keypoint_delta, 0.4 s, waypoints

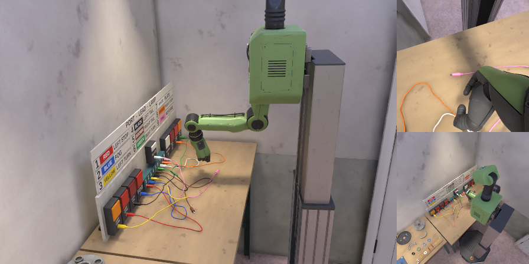R -16 778 1576, -13 69 72, 45 68 -57, 13, tips 17 27 106, 17 67 108, 6 43 74, -10 40 66. Base. Camera 877, -2 39 92, 100 4 0

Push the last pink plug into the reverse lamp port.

R510524500541556451573527449t500500500i500500500m500500500r500500500
